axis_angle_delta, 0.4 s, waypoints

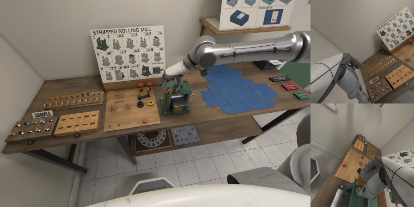R 538 -155 173, 1 -1 -100, 19 98 -1, 25, tips 15 30 134, 26 72 135, 6 70 135, -11 46 61. L 434 517 445, 0 0 -100, -100 0 0, 104, tips 9 10 133, 25 -112 135, 6 -113 135, -11 -113 131. Base. Head -9 51. Camera 128 -10 601, 61 -10 -78, -16 -99 0

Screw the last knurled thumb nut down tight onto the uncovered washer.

right position: -0.1 0.1 0.1; rotation: 0.00 0.01 1.00 51.7; gripper: 2.3; thumb: 0.0 0.2 0.0; index: 0.0 -0.1 0.0; middle: 0.0 0.0 0.0; ring: 0.0 -0.3 1.1
left position: 0.0 -0.1 0.0
base: 0.0 0.0 0.0
head: 0.3 -0.2
